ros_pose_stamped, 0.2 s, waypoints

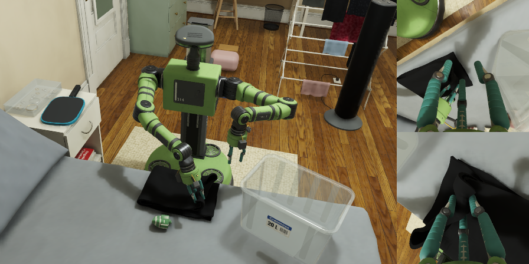R 573 147 56, 18 38 -91, 87 -49 -4, 29. L 420 273 184, 0 0 -100, -1 100 0, 50. Camera 1692 281 1222, -80 -11 -58, -18 98 6
right_pose: {position: {x: 0.5726, y: 0.1466, z: 0.0560}, orientation: {x: -0.844, y: -0.490, z: -0.177, w: 0.124}}
right_gripper: {position: 0.0289}
left_pose: {position: {x: 0.4200, y: 0.2726, z: 0.1839}, orientation: {x: -0.003, y: 1.000, z: 0.000, w: 0.001}}
left_gripper: {position: 0.0503}

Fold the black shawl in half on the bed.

right_gripper: {position: 0.0373}
left_pose: {position: {x: 0.4200, y: 0.2725, z: 0.1839}, orientation: {x: -0.004, y: 1.000, z: 0.000, w: 0.001}}
